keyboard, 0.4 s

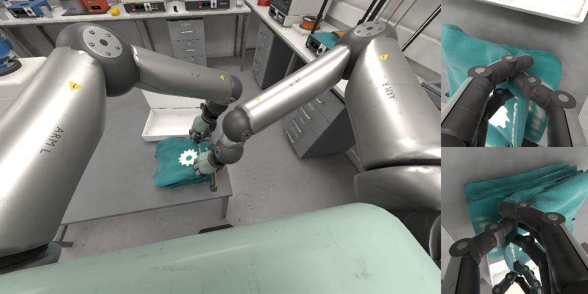R -73 530 260, -41 89 19, -91 -37 -21, 1, tips 0 -10 143, 23 -8 141, 0 9 148, -23 -2 146. L -103 527 419, -40 91 9, 91 38 19, 1, tips 0 6 143, 23 11 141, 0 -13 148, -23 0 145. Base. Head -10 55. Camera 1427, 0 82 57, 100 0 0

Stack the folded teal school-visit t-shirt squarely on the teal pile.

R> d19 f16 w4 j1 x1 L> d20 f16 w3 j1 x1
